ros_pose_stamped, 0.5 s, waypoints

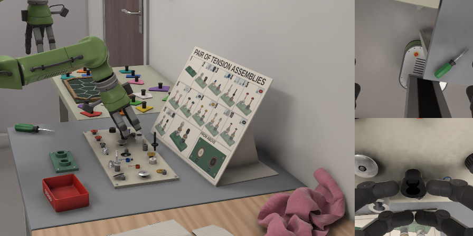R 586 -55 26, 40 2 -92, -5 100 0, 26, tips 18 -22 130, 18 20 131, -18 8 131, -18 -8 131. L 369 198 201, 0 0 -100, 20 -98 0, 126, tips 18 74 147, 18 -74 147, -18 -74 147, -18 74 147. Base. Camera 261 -1535 587, 28 90 -32, 96 -29 2
right_pose: {position: {x: 0.5856, y: -0.0546, z: 0.0259}, orientation: {x: -0.023, y: 0.978, z: 0.005, w: 0.206}}
right_gripper: {position: 0.0256}
right_thumb: {thumb_x: 0.0184, thumb_y: -0.0216, thumb_z: 0.1304}
right_index: {index_x: 0.0184, index_y: 0.0200, index_z: 0.1309}
right_middle: {middle_x: -0.0184, middle_y: 0.0081, middle_z: 0.1308}
right_ring: {ring_x: -0.0184, ring_y: -0.0081, ring_z: 0.1308}
left_pose: {position: {x: 0.3691, y: 0.1981, z: 0.2011}, orientation: {x: -0.995, y: -0.102, z: 0.002, w: 0.001}}
left_gripper: {position: 0.1261}
left_thumb: {thumb_x: 0.0184, thumb_y: 0.0740, thumb_z: 0.1466}
left_index: {index_x: 0.0184, index_y: -0.0741, index_z: 0.1465}
left_middle: {middle_x: -0.0184, middle_y: -0.0741, middle_z: 0.1465}
left_ring: {ring_x: -0.0184, ring_y: 0.0741, ring_z: 0.1465}
base: {forward: 0.0000, left: 0.0000, turn_left: 0.000}

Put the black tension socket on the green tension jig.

right_pose: {position: {x: 0.5854, y: -0.0546, z: 0.0260}, orientation: {x: -0.023, y: 0.978, z: 0.005, w: 0.206}}
right_gripper: {position: 0.0049}
right_thumb: {thumb_x: 0.0184, thumb_y: -0.0168, thumb_z: 0.1303}
right_index: {index_x: 0.0184, index_y: 0.0174, index_z: 0.1304}
right_middle: {middle_x: -0.0184, middle_y: 0.0038, middle_z: 0.1302}
right_ring: {ring_x: -0.0184, ring_y: -0.0038, ring_z: 0.1302}
left_pose: {position: {x: 0.3692, y: 0.1982, z: 0.2009}, orientation: {x: -0.995, y: -0.102, z: 0.002, w: 0.001}}
base: {forward: -0.0001, left: -0.0001, turn_left: 0.000}
